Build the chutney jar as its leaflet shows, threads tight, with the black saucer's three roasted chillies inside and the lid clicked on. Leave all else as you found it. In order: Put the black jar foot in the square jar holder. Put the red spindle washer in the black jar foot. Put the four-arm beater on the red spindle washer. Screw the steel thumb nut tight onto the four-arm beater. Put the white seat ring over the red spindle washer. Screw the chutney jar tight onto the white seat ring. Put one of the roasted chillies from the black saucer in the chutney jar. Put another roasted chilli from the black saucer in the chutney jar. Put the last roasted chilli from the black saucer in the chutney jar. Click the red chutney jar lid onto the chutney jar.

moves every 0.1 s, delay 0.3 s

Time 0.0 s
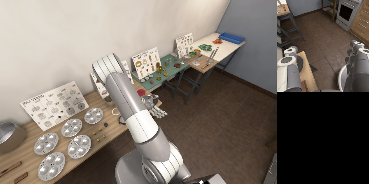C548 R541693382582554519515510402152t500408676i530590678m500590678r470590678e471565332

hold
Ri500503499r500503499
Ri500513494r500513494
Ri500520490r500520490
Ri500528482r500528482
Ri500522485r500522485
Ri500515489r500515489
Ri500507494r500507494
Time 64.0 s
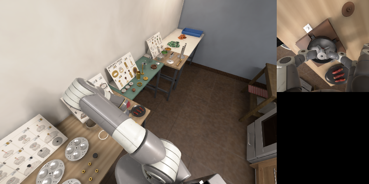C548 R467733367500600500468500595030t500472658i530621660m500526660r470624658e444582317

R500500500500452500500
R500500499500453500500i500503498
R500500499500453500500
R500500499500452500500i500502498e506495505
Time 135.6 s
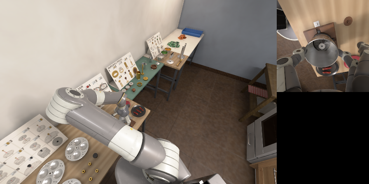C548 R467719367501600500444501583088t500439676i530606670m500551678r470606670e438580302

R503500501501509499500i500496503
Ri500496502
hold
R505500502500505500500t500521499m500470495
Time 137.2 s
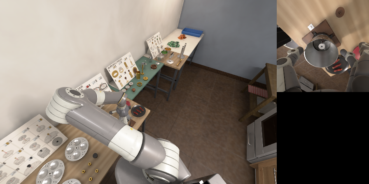C548 R468718367500600500470500596117t500427676i530612666m500567678r470614666e438580302

Ri500505496r500503497
Ri500503497
R500491500r500501499
R501481500i500501499
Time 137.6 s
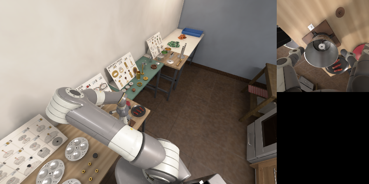C548 R468718367500600500470500596114t500430676i530622659m500567678r470623658e438580302

R501476500i500504497
R500478500
R500486500i500502498
R500495500
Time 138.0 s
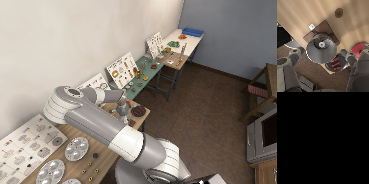C548 R468714367500600500470500596114t500430676i530622660m500567678r470625657e440577301

hold
hold
R509495500501500500500t500503500m500498500
R520491500503501501500t500511500m500489500
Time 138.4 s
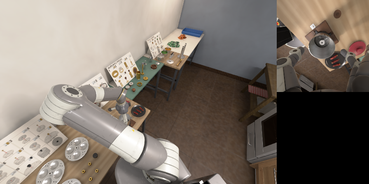C548 R468708367500600500470500596114t500430676i530625656m500567678r470625657e441573298

R533498501506503503500t500512500m500488500
R544508503508504503500m500488500e509497519
R546515510508504502500t500506500m500488500e508507529
R542518517506504501500t500504500m500488497e508514536
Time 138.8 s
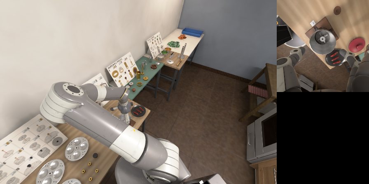C548 R472706367500600502471498596108t500433676i530625657m500565678r470625657e443571298

R535521525504505501500t500505500m500488492e508521540
R529523532503505500500t500508500m500488486e508527540
R519524538499504499500t500509499m500488485e509530539
R510523542495504499500t500512492m500489490e510532537
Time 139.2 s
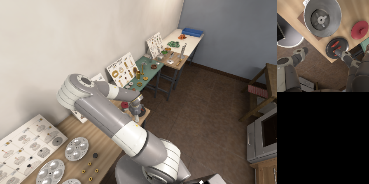C548 R492713373497599514478486597081t500443676i530625657m500547677r470625657e447573311

R503522545492504499500t500512487m500497495e511534534
R499521543491503499500t500513484m500498499
R498520531493502499500t500511488m500498500
R498518518496502499500t500507495m500499500
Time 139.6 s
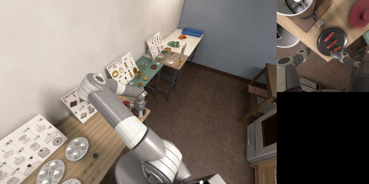C548 R499722388498599511484489598058t500452674i530625657m500533661r470625657e451586328

R499510508t500500504i500497503m500492497r500498502
Rt500494505i500499500m500499500r500501500
Rt500499499
Rt500502496i500501499
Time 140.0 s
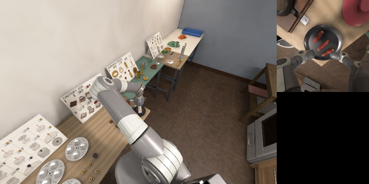C548 R499731401500600499488501599040t500467658i530625657m500530660r470625657e455599339

R499502500
R499510501t500503498
R500519502500499500500
R500522502
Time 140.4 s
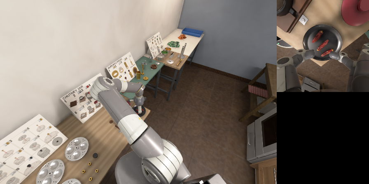C548 R499732402500600500488500599040t500466659i530621661m500529660r470625656e456599340

R500519501t500501500
R500515500
R500512500
R500508500
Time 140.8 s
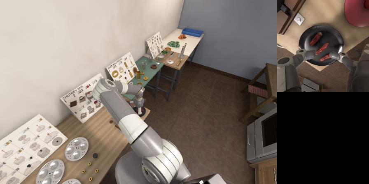C548 R499739403500600500487500599038t500467658i530623658m500529660r470625656e456604341

R500502500
hold
Rm500501500
hold
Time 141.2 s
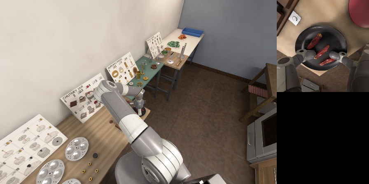C548 R499744403500600500487500599037t500468658i530623658m500529660r470625656e457608343

Rt500504500m500496500
Rt500505500m500495500
Rt500505500
Rt500504500m500495500
Rt500503500m500495500
Rt500503500m500495500
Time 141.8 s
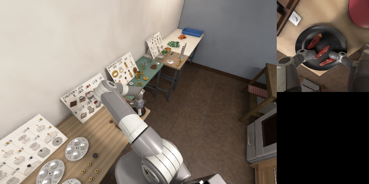C548 R499744403500600500487500599033t500470658i530623658m500526660r470625656e457608343

Rt500503500m500495500
Rt500504500m500495500
Rt500504500m500495500
Rt500504500m500495500
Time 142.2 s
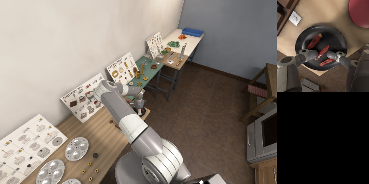C548 R499744403500600500487500599023t500474658i530623658m500521660r470625656e457608343

Rt500504499m500495500
Rt500504499m500495500
Rt500505500m500495500
Rt500501500m500498500
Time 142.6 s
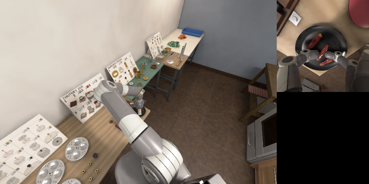C548 R499744403500600500487500599015t500477658i530623658m500516660r470625656e457608343

Rt500500499i500501499m500498498r500498502
Rt500501498i500497503m500496497r500493506
Rt500502498i500493506
Rt500503499i500492507m500496499r500492506
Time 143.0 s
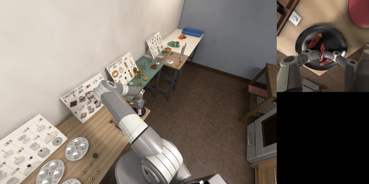C548 R499744403500600500487500599007t500481658i530623658m500512661r470625656e457608343

Rt500503499i500492506r500492506
Rr500492506
Rt500503499i500496503m500495498r500492505
R500499500i500494504r500492505
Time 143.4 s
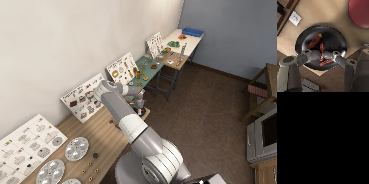C548 R499744403500600500487500599006t500481657i530619662m500510659r470619662e457608343

R500488500r500493504
R500474500t500503499i500496502r500492504
R500465500i500497502
R499461499i500496502r500496502e495475488
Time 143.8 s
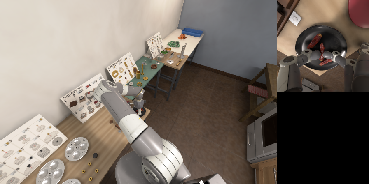C548 R499744403500600500487500599005t500482657i530613666m500510660r470609668e457608343

R498459498501500500500i500495503e494473485
R495459494502499501500e494469481
R491460487505499502500i500497502
R485463481509499502500
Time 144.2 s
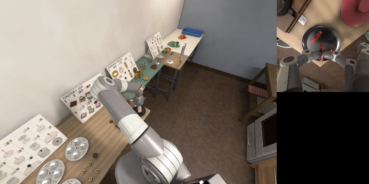C548 R499730403500600501487499599005t500482657i530607670m500510660r470601673e455598339

R479470473510499503500
R473478467509498504500
R471487465506498503500e491474459
R470495464503498502500e490483463
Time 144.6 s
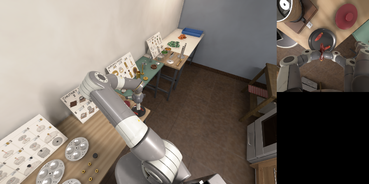C548 R494712398497599510486490598005t500482657i530603673m500510660r470600673e452582327

R469501464499497502500e492488470
R469504465495497501500e494492476
R472508468493498501500e494497483
R475511473492498501500e494502491
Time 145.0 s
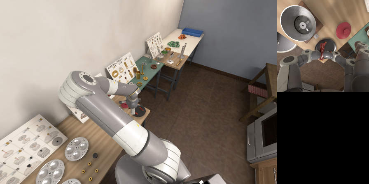C548 R482705383492598520484479596005t500482657i530602673m500510660r470600673e448570309

R485516484
R495519495
R500513500499500500500
hold
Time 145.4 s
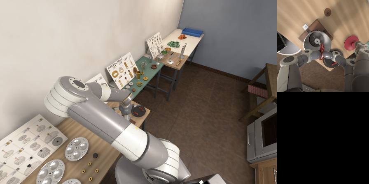C548 R469709369490599511481487597005t500482657i530602673m500510660r470600673e445568301

hold
hold
Rt500502500i500501499
Rt500501500i500500499m500498499
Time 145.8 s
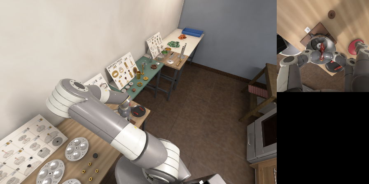C548 R468714367490599509480489597005t500482657i530602673m500510660r470600673e444572303

Rt500499500i500500501m500501500
Rt500498500m500502500
Rt500496500i500499501m500504500
Rt500493500i500505496m500510500r500506497
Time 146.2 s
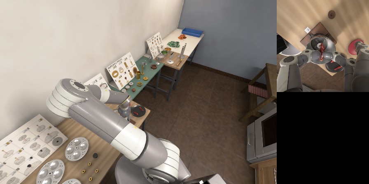C548 R468714367490599509480489597005t500482658i530602673m500510660r470600673e444571303

Ri500515489m500510500r500514492
Rt500497500r500516490
Rr500515489
Ri500517486r500511491
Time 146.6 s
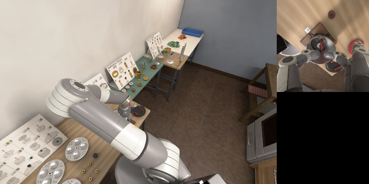C548 R468714367490599509480489597012t500479658i530600675m500514660r470601673e444571303

Rr500508494
Rr500505496
hold
Ri500509492
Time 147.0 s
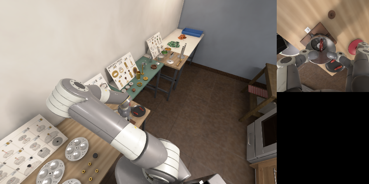C548 R468714367490599509480489597023t500475657i530612667m500522660r470619661e444571303

Ri500508493r500503497
R501498500t500496500i500505496m500504500
R502488500t500495500i500502498m500505500
R506479499
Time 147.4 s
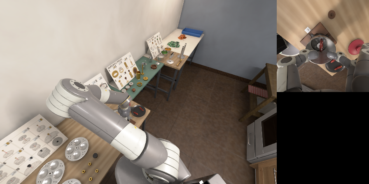C548 R468714367490599509480489597023t500475658i530620661m500522660r470622660e444571303

R521486498501501499500
R536500499502502498500t500499500e504500509
R543510503502503498500e502510520
R542515509502504498500e502516527
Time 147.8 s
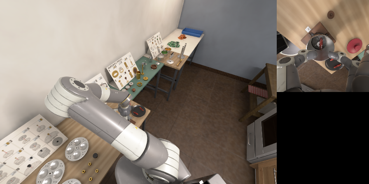C548 R469709367490599509480489597031t500472658i530625657m500526660r470622659e446568301

R536519518502504498500e502522533
R528522527501504498500e503527535
R516523535498504498500e504530534
R507522539495504498500e504531532
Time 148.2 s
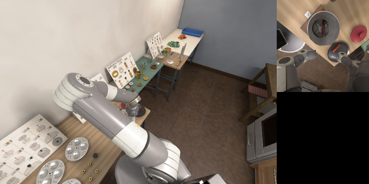C548 R484711368493599512483487598033t500471658i530625657m500527660r470622659e448571309

R499520540493503497500e504532528
R494518538492502497500e505531525
R494517529494501498500e504527519
R496516517497501499500
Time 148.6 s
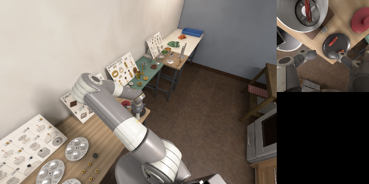C548 R494722383496599510490490599033t500470658i530625657m500527660r470622659e449583324

R498510507
hold
hold
R500499500500500500500
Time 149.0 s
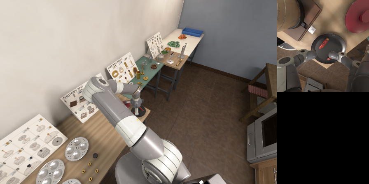C548 R492730395500600500492500600033t500471658i530625657m500527660r470623659e451595333

hold
R500500500
R500502499
R499510500
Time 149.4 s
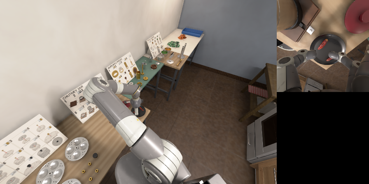C548 R492730396500600500492500600033t500471658i530625657m500527660r470623659e451596334

R498519501
R498522501
R498519501
R499516500
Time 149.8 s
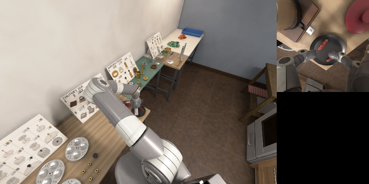C548 R492732396500600500492500600033t500471658i530625657m500527660r470623659e451597335

R500513500
R501507500
hold
R500500499
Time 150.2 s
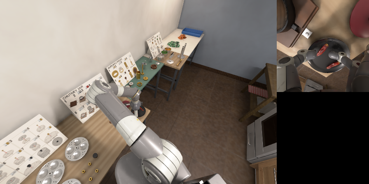C548 R491741396500600499492501600033t500471658i530625657m500527660r470623659e451603337

hold
Rt500505501m500495500r500502498
R500501501
R500501502t500505500m500495499
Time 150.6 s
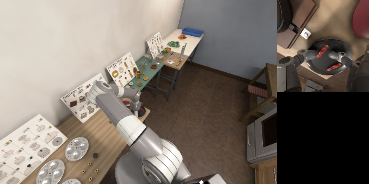C548 R491743396500600500492500600033t500471657i530625657m500527660r470623659e452605337

R500502502t500504500m500494500
R500502502m500495500
R499502502t500503500m500495500
R499503502t500504500m500495500
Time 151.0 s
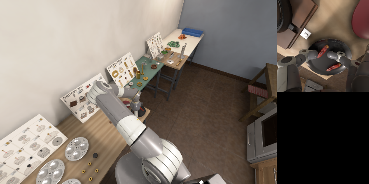C548 R491743396500600500492500600024t500475658i530625657m500522660r470622660e452605338

R500504502t500505500m500495500
R500504502t500505499m500495500
Rt500505499m500495500
Rt500505500m500495500
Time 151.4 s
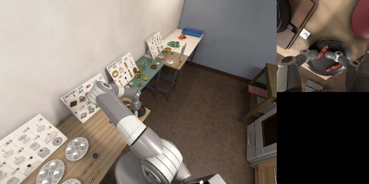C548 R491743397500600499492501600017t500476658i530625657m500517660r470622660e452605338

Rt500499500m500499500
Rt500500499i500498502m500497498r500502498
Rt500501499i500493506m500495497r500498502
Rm500496497r500495504
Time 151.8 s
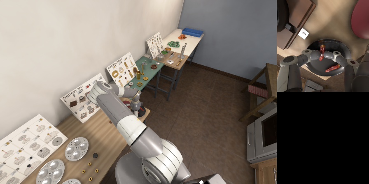C548 R491743397500600499492501600006t500482658i530625657m500511661r470622660e452606338

Rt500503499i500493506m500495497r500494505
Ri500492506m500495498r500494505
Ri500492506r500494504
Rr500496503
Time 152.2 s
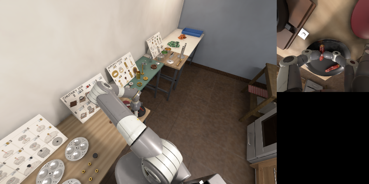C548 R491744397500600499492501600006t500481657i530620661m500511660r470619662e452606338

Ri500493504r500496502
R499499500i500494504r500495503
R499488500i500494504r500496502
R500474499i500493504r500493504
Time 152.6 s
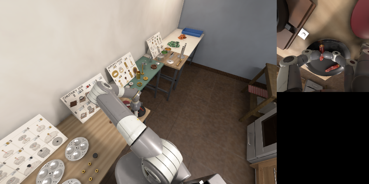C548 R491743397500600500492500600005t500482657i530613666m500510660r470613667e452606338

R500464499i500496502m500496498r500494503
R500460499500500500500t500502499m500497498e497474487
R498458498501500501500t500503499i500499500m500496498e496473484
R496457494502499501500i500498501r500498501e497467480
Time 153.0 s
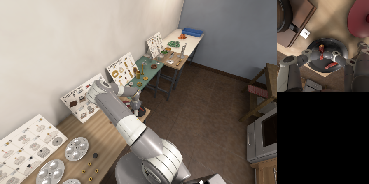C548 R491738397500600500492500600005t500482657i530606671m500510660r470608669e452601336

R491458487506499502500i500497501r500498501e497461472
R486461480509498503500e495459463
R479470471509497504500i500498501r500498501e494462459
R474480465507497504500
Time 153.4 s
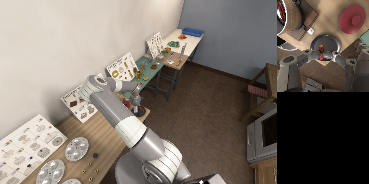C548 R490720396499600503492497600005t500482658i530603672m500510660r470603672e451588329

R472492462503497503500
R471500462499497502500
R472507465496496502500t500502499i500501499m500497499r500501500
R476512470494496501500i500505498m500498499r500504498e493502487
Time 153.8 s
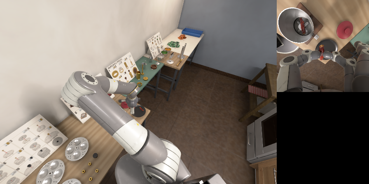C548 R481706385493598516489483598005t500482658i530601673m500510660r470601673e448571312

R486518482495498500500i500507496r500506497e492511498
R494520493i500507496r500506496e494514507
R499513499r500505497e497509508
Re500503504
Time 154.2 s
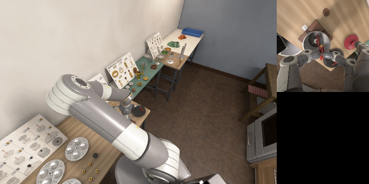C548 R469708369489599512484487598005t500482658i530602673m500510660r470602673e446567302

hold
hold
Rt500501499i500501499r500501499
Rt500501500i500501500m500499500r500501500
